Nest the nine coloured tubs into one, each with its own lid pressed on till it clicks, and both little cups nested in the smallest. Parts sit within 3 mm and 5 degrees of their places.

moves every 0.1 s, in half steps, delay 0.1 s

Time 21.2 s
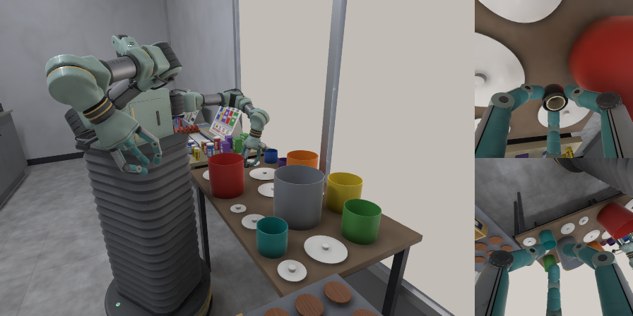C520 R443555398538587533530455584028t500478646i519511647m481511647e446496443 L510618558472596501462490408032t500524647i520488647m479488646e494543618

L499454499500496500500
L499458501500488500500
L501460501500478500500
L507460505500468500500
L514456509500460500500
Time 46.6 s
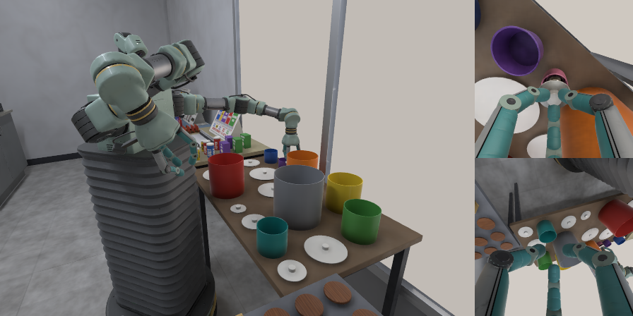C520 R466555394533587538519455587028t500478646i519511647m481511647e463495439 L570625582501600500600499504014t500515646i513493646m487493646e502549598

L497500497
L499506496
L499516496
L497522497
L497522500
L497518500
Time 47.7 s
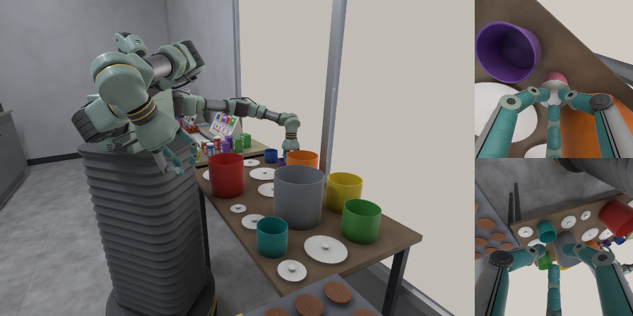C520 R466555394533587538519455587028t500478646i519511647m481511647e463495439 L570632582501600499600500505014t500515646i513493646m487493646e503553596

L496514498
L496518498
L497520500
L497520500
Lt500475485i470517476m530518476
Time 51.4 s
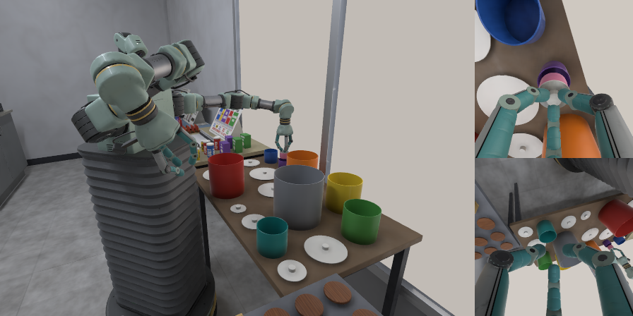C520 R466555394533587538519455587028t500478646i519511647m481511647e463495439 L565617602501600499584500554013t500515645i513492645m487492646e495545609

L497524497499500499500
L497532497
L496538498
L499540499
L497542500
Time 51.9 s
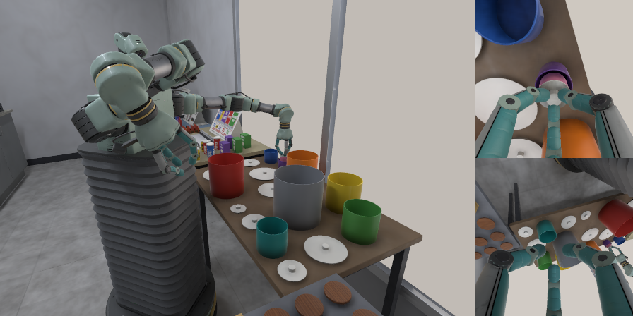C520 R466555394533587538519455587028t500478646i519511647m481511647e463495439 L565624602501600499584500554013t500515645i513492645m487492646e496549608

L497536497
L496528498
L496514498
hold
hold
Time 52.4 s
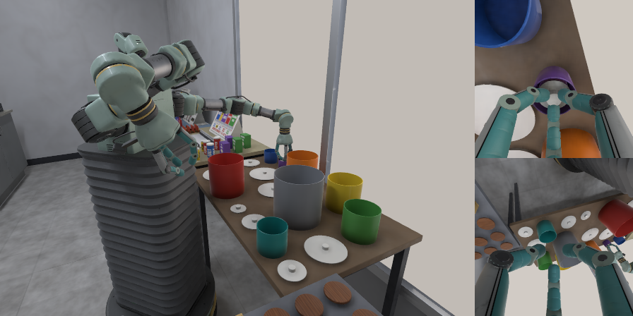C520 R466555394533587538519455587028t500478646i519511647m481511647e463495439 L565630602501600499584500554013t500515645i513492645m487492646e496552607

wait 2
L497498500
L496500501
hold
Lt500481489i476514483m524514483
Lt500493497i491505496m509505496
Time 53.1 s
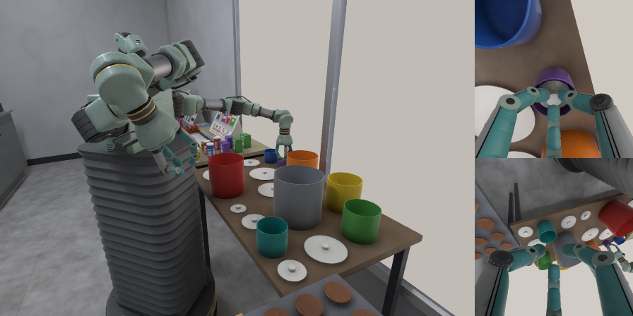C520 R466555394533587538519455587028t500478646i519511647m481511647e463495439 L565631602501600499584500554014t500515645i513492645m487492646e496552607

Lt500501500i501500500m499500500
Lt500502500i502499500m498499500
Lt500503499i502499499m498499499
hold
Lt500501500
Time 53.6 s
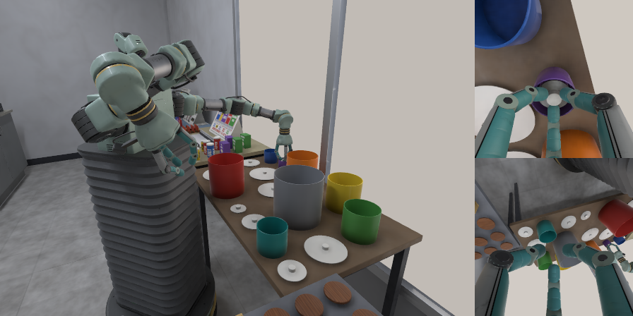C520 R466555394533587538519455587028t500478646i519511647m481511647e463495439 L565631602501600499584500554020t500519645i515491645m485491646e496552607

Li501499500m499499500
Lt500501501i502499501m498499501
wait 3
L496472498
L496446496i502499501m499500500
L486418483500502500500
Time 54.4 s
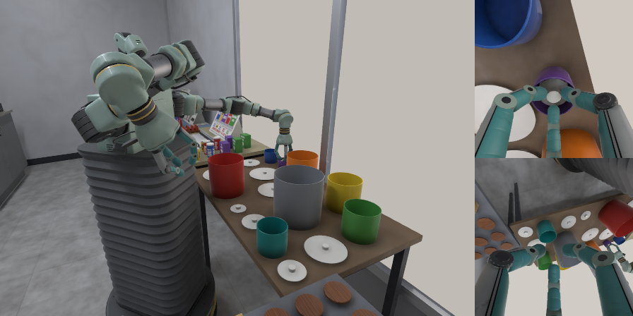C520 R466555394533587538519455587028t500478646i519511647m481511647e463495439 L565628602501600498584500554024t500520646i517490646m483490646e496551608

L473410462500504500500t500502500m498499500
L457422433
L444442410500504500500
L433460393500506500500
L428468384i501500500
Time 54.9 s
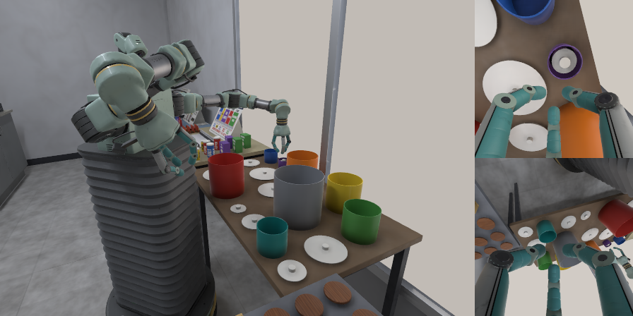C520 R466555394533587538519455587028t500478646i519511647m481511647e463495439 L557614588502600499586499552027t500522646i518489647m481489646e491544614

L427470383501506501500
L427472383500506503500
Re501504499 L427472383500506503500e516488482
L425472381499506501500
L427472380500506500500
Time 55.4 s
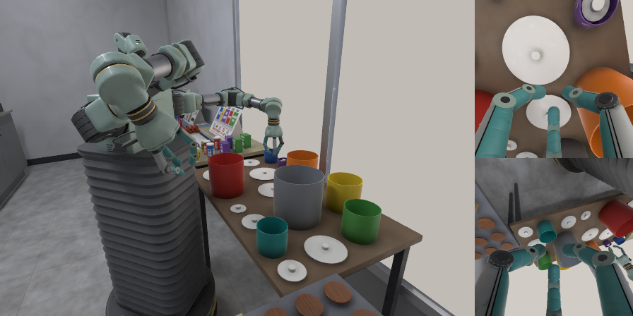C520 R466555394533587538519455587028t500478646i519511647m481511647e463495439 L542608563501600499588499548027t500522646i519489647m481489646e492541613

L425472381
L428472381500506500500
L427472383499506501500
L427474383499506501500
L427474383500506503500
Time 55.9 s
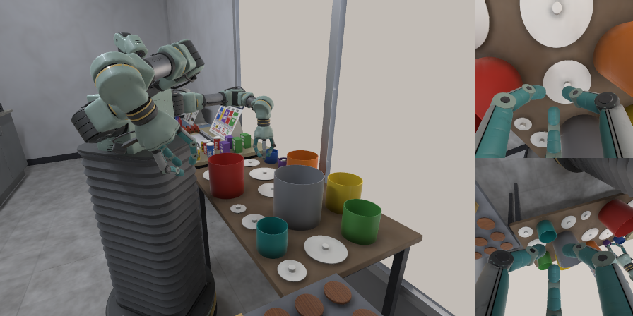C520 R466555394533587538519455587028t500478646i519511647m481511647e463495439 L527603539501600499590499544027t500522646i519489647m481489646e499541604

L428474381
L427476380501506501500
L425484381500506500500e549498397
L425496381500506500500e544504388
L426516385499506501500e538514385
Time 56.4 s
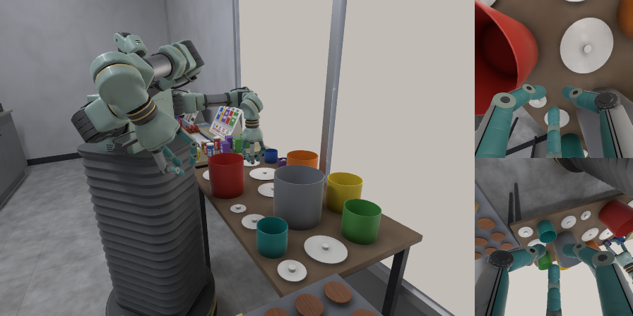C520 R466555394533587538519455587028t500478646i519511647m481511647e463495439 L512599514501600500591499541027t500522646i519489647m481489646e509540584

L429536388499506501500e531534384
L436562399500506500500
L444580410500506500500
L455600428
L464610443499504501500
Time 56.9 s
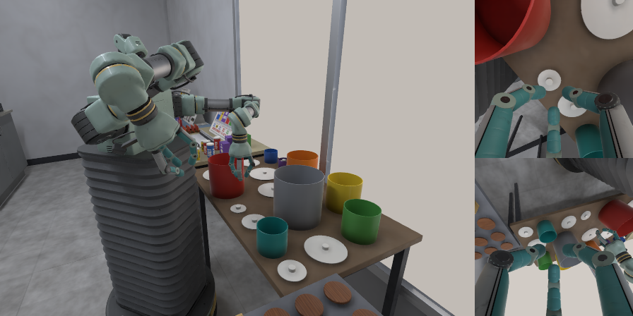C520 R466555394533587538519455587028t500478646i519511647m481511647e462495440 L500613492500600501593499537027t500522646i519489647m481489646e514550561

L477612467
L488604484
L494584497499502499500
L497558500
L499532501
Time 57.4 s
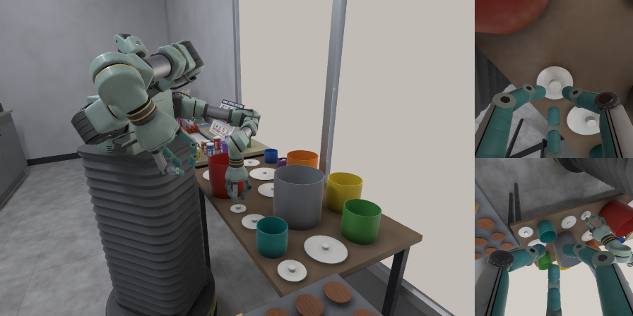C520 R466555394533587538519455587028t500478646i519511647m481511647e462495440 L497633488500600500594500535027t500522646i519489647m481489646e512564556

hold
hold
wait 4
L500498503
hold
hold
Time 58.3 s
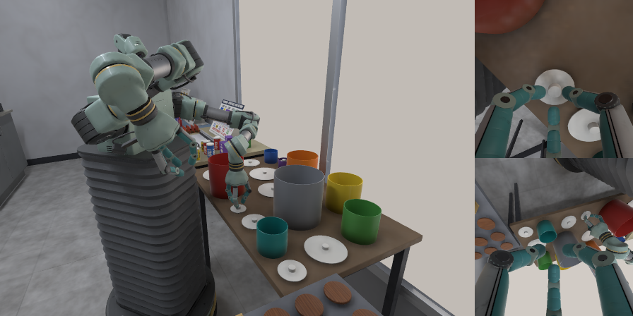C520 R466555394533586538519455587028t500478646i519511647m481511647e462495439 L497635488500600500594500535027t500522646i519489647m481489646e512565556

hold
L499502501
L500506503
L500514503
L499516501
L499518501
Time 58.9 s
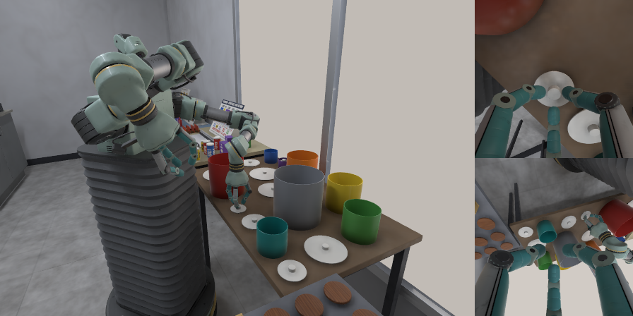C520 R466555394533586538519455587028t500478646i519511647m481511647e462495440 L498637488500600500594500535027t500522646i519489647m481489646e511566556

L497514500
hold
hold
hold
L499498501t500497500i496502500m503502500
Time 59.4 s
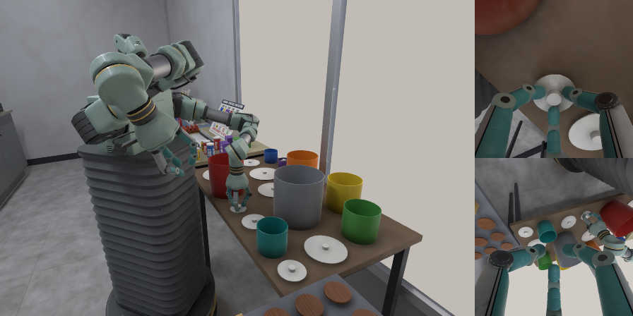C520 R466555394533586538519455587028t500478646i519511647m481511647e462495440 L498639488500600500594500535027t500522646i519489647m481489646e511568556

Lt500496500i495502500m504502500
Li495502500m504502500
Lt500496500i495503500m504502500
Lt500496501i495503500m504502500
Lt500501500i499501499m500501500
Lt500491495i487508492m513508493
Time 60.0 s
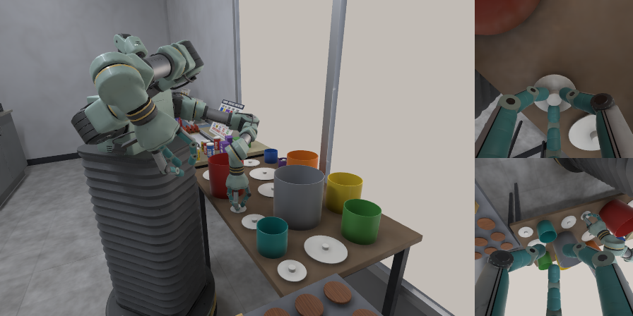C520 R466555394533586538519455587028t500478646i519511647m481511647e462495440 L498639488500600500594500535018t500517647i514492648m485491647e511568556

Lt500481489i475515482m525514483
Lt500474484i468518474m532518474
Li469517475m531517475
hold
hold
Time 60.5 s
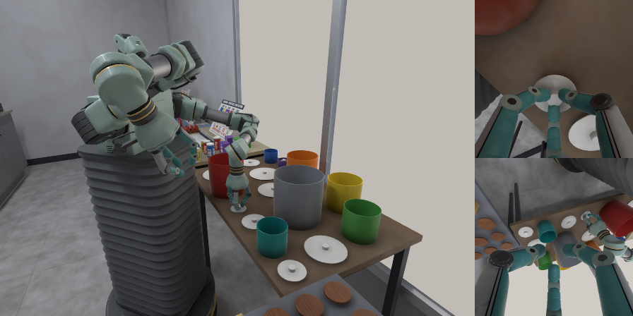C520 R466555394533587538519455587028t500478646i519511647m481511647e462495440 L498640488500600500594500535014t500515645i512493646m487492646e511568556

L499472501m530518476
L499444501
L499406501
L501386504500498500500
L511384520500496500500
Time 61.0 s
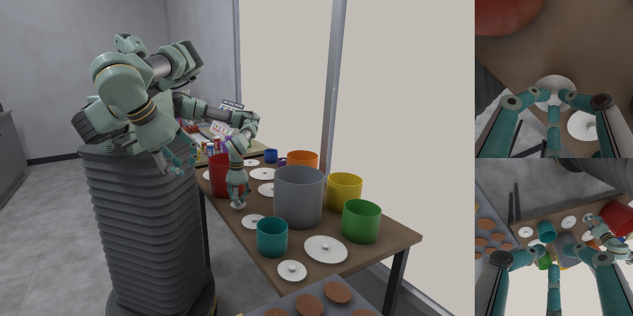C520 R466555394533586538519455587028t500478646i519511647m481511647e462495440 L498630489501600500594500535014t500515645i512493646m486492646e513560557

L523394542501494501500
L537404566501492501500
L546408582500492500500
L554416597500492500500
L558428604500492500500
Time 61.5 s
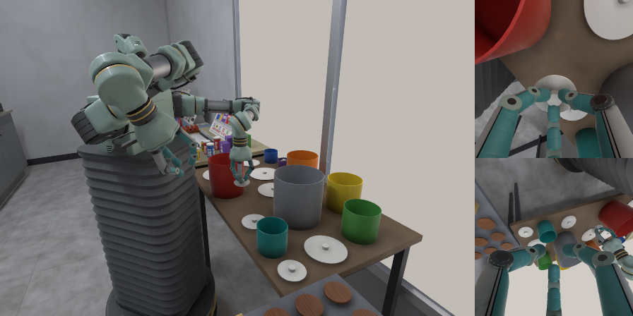C520 R466555394533586538519455587028t500478646i519511647m481511647e462495439 L504609500501600500592500540014t500515645i512493646m486492646e513546572

L562452611500492500500
L566478616500490500500
L568500620501490499500
L569516621503490500500
L568522620501492499500
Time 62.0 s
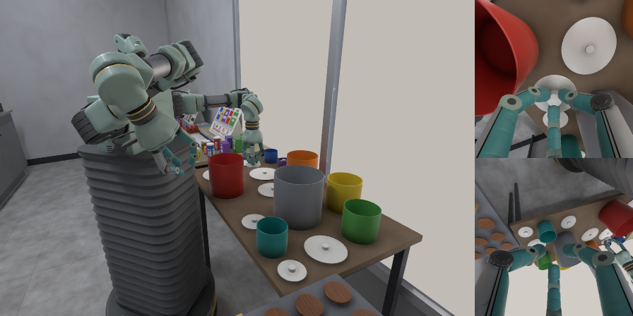C520 R466555394533586538519455587028t500478646i519511647m481511647e462495439 L518602523500600499589500545014t500515645i512493646m487492646e504541595

L569526619500492500500
L568526617501492499500
L569526619501490499500
L566526618501490499500
L568524620501490499500
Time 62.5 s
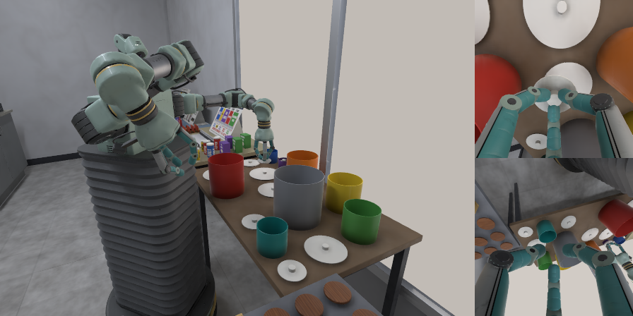C520 R466555394533587538519455587028t500478646i519511647m481511647e462495439 L533608549500600500586500551014t500515645i512493646m487492646e495543610

L566524618501492499500
L568524617501492499500
L568524617501492499500i469516476
L569524619501490499500e499504501
L568524617500490497500e507506493
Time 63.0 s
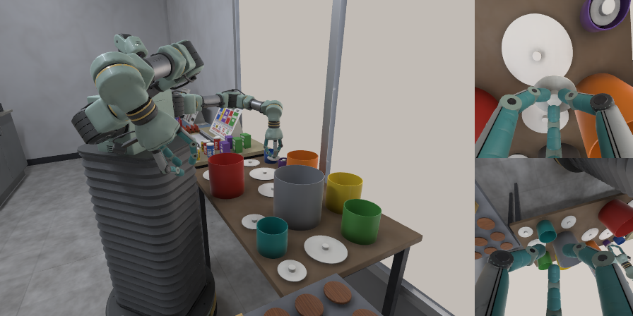C520 R466555394533587538519455587028t500478646i519511647m481511647e462496439 L548614574500600500583500556014t500515645i512493646m486492646e491545614

L568524617500492497500e513508485
L563522608500492497500
L556520598501492499500
L543514575
L529508552501496499500
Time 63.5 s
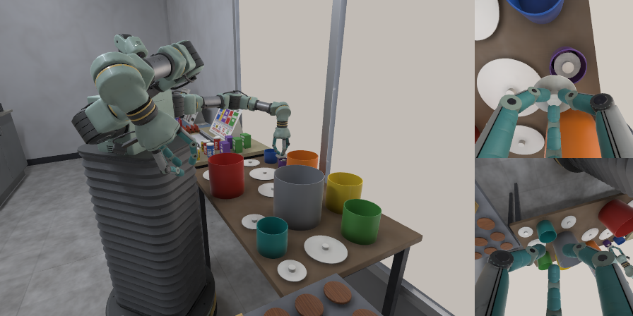C520 R466555394533587538519455587028t500478646i519511647m481511647e462496439 L562619597500600499579500561014t500515645i512493646m486492646e494547610

L513502529
hold
hold
L497496500
hold
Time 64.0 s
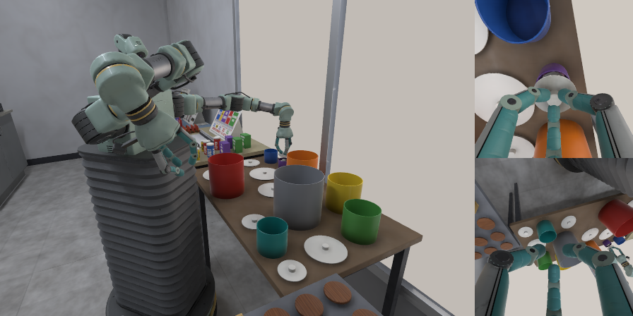C520 R466555394533587538519455587028t500478646i519511647m481511647e462496439 L565621603501600500578500562014t500515645i512493646m486492646e495548609

hold
L496502496499500501500
L496506493
L496516493
L496520496499500501500
L496522498
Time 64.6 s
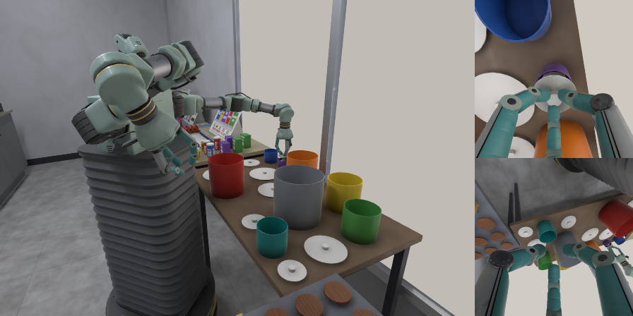C520 R466555394533587538519455587028t500478646i519511647m481511647e462496439 L565623602500600499578501562014t500515645i512493646m486492646e496549608

L497518500
L497514500
L499510499
L497510497
L496512498
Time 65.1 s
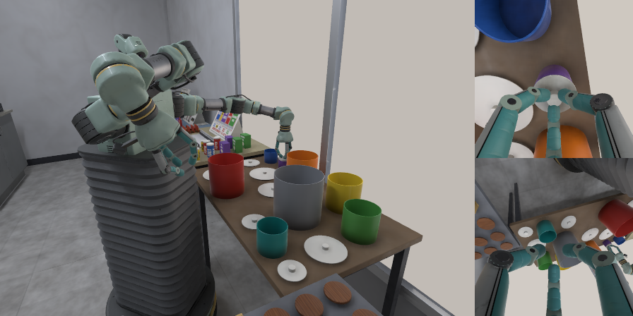C520 R466555394533587538519455587028t500478646i519511647m481511647e462496439 L565627602499600498578502562014t500515645i512493646m486492646e497551606

L496512498
L496514498t500477486i469515476m530519475
L496518498
L497522500
hold
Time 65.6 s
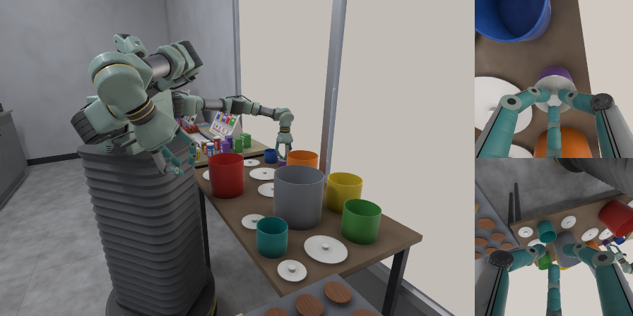C520 R466555394533586538519455587028t500478646i519511647m481511647e462496440 L565628602500600498578501563013t500515645i512493645m486492645e497552606

Li470517476m530517476
hold
hold
L496506498
L496490498
L496474498
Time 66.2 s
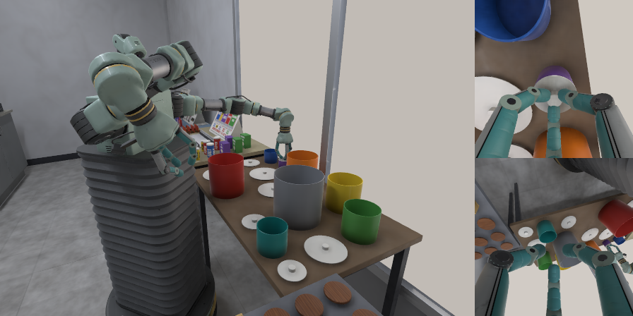C520 R466555394533587538519455587028t500478646i519511647m481511647e462496439 L565628602500600499578501563013t500515645i512493645m486492645e497552606

L496456498
L494442500
L493436498
L493438501
L493442504
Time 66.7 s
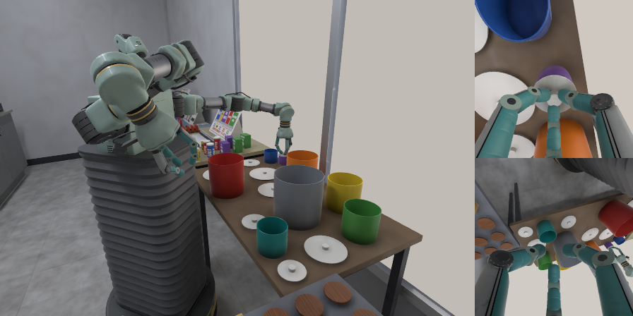C520 R466554394533587538519455587028t500478646i519511647m481511647e462495439 L565618602500600499578501562013t500515645i512493645m487492645e495547609

L488444514
L484446523
L474450540
L463456557
L452470577
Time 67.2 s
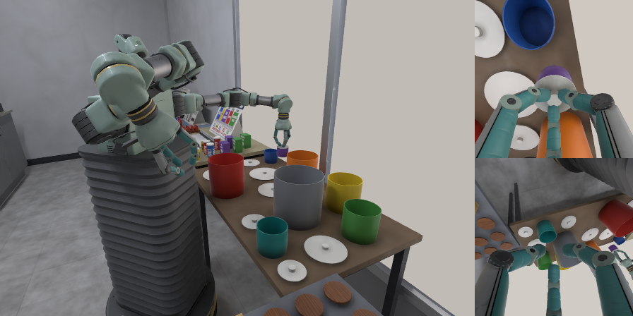C520 R466555394533587538519455587028t500478646i519511647m481511647e462496439 L562608608499600499578501562013t500515645i512493645m487492645e491542614

L444484590
L441494593
L446498586
L458496566
L470496544
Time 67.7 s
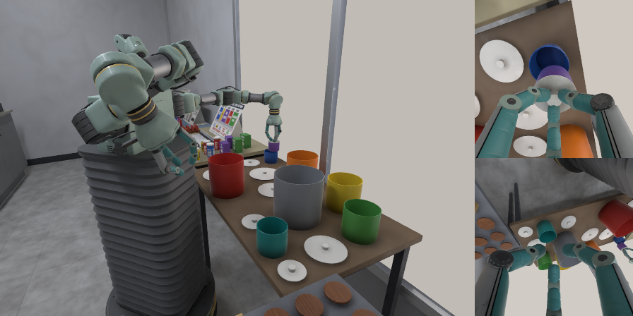C520 R466554394533587538519455587028t500478646i519511647m481511647e462496439 L551607626499600498578502562014t500515645i512493645m487492645e481541624

L482496525
L490496510
hold
hold
hold
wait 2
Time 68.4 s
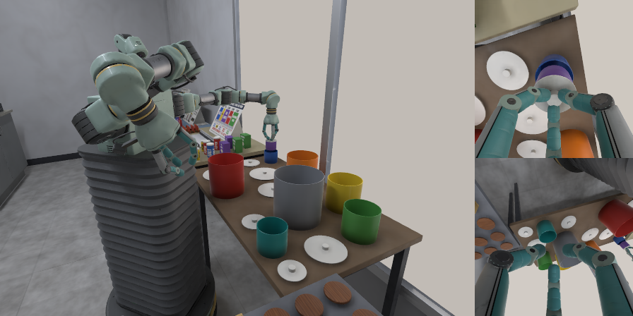C520 R466555394533587538519455587028t500478646i519511647m481511647e462496439 L549607630499600498578502562014t500515645i512493645m487492645e479541625

L497494497
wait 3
L496500496
L496506496
L494516497
L494522497i469516475m530518476
L496528498
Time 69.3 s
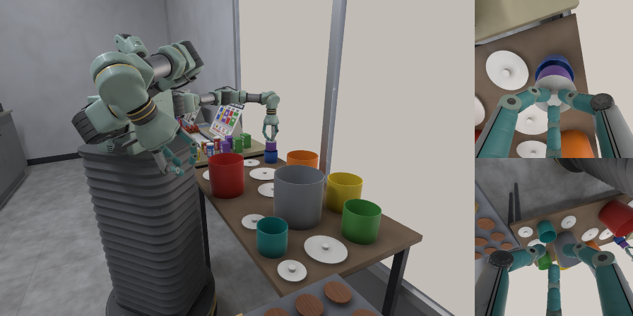C520 R466555394533587538519455587028t500478646i519511647m481511647e462496439 L549609629499600498578502562014t500515645i512493645m487492645e479542625

L497532497
L499534499
L497534497
L497534500
L496534498
